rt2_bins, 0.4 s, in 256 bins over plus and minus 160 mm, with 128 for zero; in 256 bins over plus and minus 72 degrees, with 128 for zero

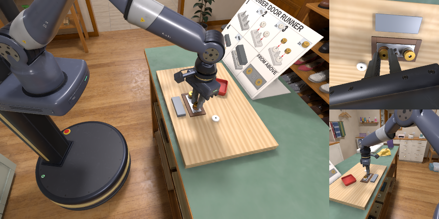R 654 -35 70, -1 0 -100, -65 76 1, 20. Base. Camera 579 -497 567, -6 64 -77, 99 11 2

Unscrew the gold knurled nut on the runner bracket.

0 128 127 128 129 127 219 220 128 128 128
